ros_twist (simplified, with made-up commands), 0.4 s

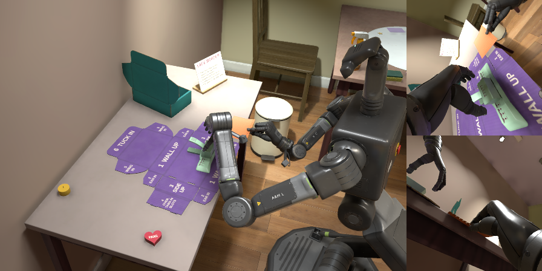R 491 -86 801, 96 21 -17, 17 4 98, 0, tips 15 42 126, 16 54 126, 6 45 65, -10 41 57, -21 40 52. L 556 150 881, 41 11 -91, -25 97 0, 84, tips 15 3 124, 21 -96 125, 4 -96 125, -13 -97 122, -28 -97 106. Base. Camera -39 1136 1861, 41 -65 -64, -84 -55 2

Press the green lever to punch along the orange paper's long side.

right_twist: {linear: {x: 0.000, y: 0.000, z: 0.000}, angular: {x: 0.00, y: 0.00, z: 0.00}}
right_gripper: {position: 0.000}
right_thumb: {thumb_x: 0.000, thumb_y: 0.000, thumb_z: 0.000}
right_index: {index_x: 0.000, index_y: 0.000, index_z: 0.000}
right_middle: {middle_x: 0.000, middle_y: 0.000, middle_z: -0.003}
right_ring: {ring_x: -0.002, ring_y: 0.007, ring_z: -0.005}
right_little: {little_x: -0.002, little_y: 0.004, little_z: -0.001}
left_twist: {linear: {x: -0.001, y: -0.001, z: 0.032}, angular: {x: 0.00, y: 0.00, z: 0.00}}
left_gripper: {position: 0.084}
left_thumb: {thumb_x: 0.000, thumb_y: 0.000, thumb_z: 0.000}
left_index: {index_x: 0.000, index_y: 0.000, index_z: 0.000}
left_middle: {middle_x: 0.000, middle_y: 0.000, middle_z: 0.000}
left_ring: {ring_x: 0.000, ring_y: 0.000, ring_z: 0.000}
left_little: {little_x: 0.000, little_y: 0.000, little_z: 0.000}
cmd_vel: {linear: {x: 0.000, y: 0.000}, angular: {z: 0.000}}
